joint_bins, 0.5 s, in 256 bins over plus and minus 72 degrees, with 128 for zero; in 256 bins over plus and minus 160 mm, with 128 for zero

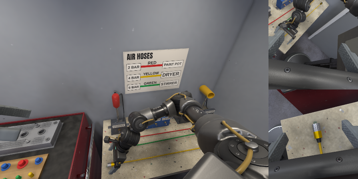R joints 62 42 -93 116 -44 -27 -100, 443 -126 75, 22 47 -86, 91 -42 0, 109. L joints 93 37 -50 118 -65 34 -63, 407 57 535, -18 -81 -56, -94 -3 34, 110. Torso joints 870. Base. Camera 122 -51 735, 68 -48 -56, -58 -82 0

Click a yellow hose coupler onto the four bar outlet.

118 126 127 116 140 128 114 93 128 128 128 128 128 128 128 255 128 128 128 128
